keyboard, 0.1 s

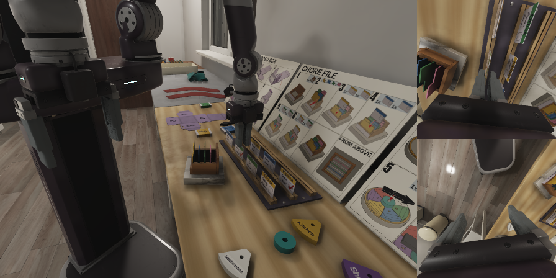R -193 161 310, 0 100 0, 62 0 79, 94. L 102 305 601, 0 100 0, 96 0 27, 12. Base. Camera 1140, 0 44 90, 100 0 0

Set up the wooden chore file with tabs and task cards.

L> f4 w1
